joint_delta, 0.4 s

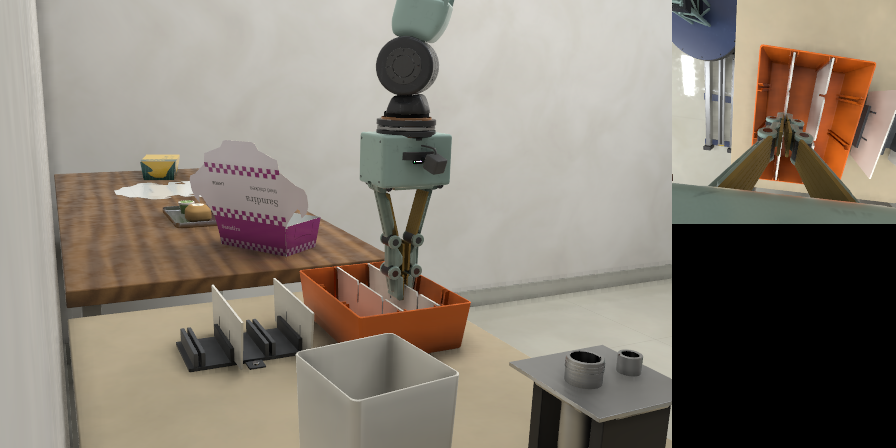R joints 38 45 121 0 14 52, 539 -401 71, 0 0 -100, 100 -1 0, 1. Torso joints 161. Camera 1046 491 396, -39 -89 -22, -92 40 1

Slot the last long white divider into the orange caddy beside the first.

R500500500499500501517
